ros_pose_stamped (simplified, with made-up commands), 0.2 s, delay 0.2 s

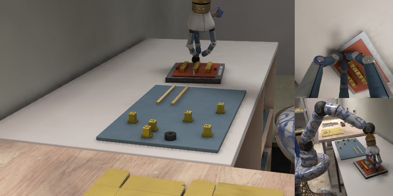R 511 -315 61, 8 -23 -97, -47 85 -24, 11, tips 0 -12 145, 12 7 144, -11 7 144. Base. Camera 165 1185 395, 32 -90 -31, -94 -33 -3
pose: {position: {x: 0.5111, y: -0.3151, z: 0.0606}, orientation: {x: -0.247, y: 0.961, z: -0.121, w: 0.013}}
gripper: {position: 0.0105}
thumb: {thumb_x: 0.0000, thumb_y: -0.0118, thumb_z: 0.1446}
index: {index_x: 0.0124, index_y: 0.0073, index_z: 0.1443}
middle: {middle_x: -0.0115, middle_y: 0.0073, middle_z: 0.1440}
base: {forward: 0.0000, left: 0.0000, turn_left: 0.000}

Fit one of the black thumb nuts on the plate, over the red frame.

pose: {position: {x: 0.5112, y: -0.3152, z: 0.0606}, orientation: {x: -0.247, y: 0.961, z: -0.121, w: 0.013}}
gripper: {position: 0.0156}
thumb: {thumb_x: 0.0000, thumb_y: -0.0157, thumb_z: 0.1465}
index: {index_x: 0.0138, index_y: 0.0083, index_z: 0.1458}
middle: {middle_x: -0.0140, middle_y: 0.0083, middle_z: 0.1455}
base: {forward: 0.0000, left: 0.0001, turn_left: 0.000}
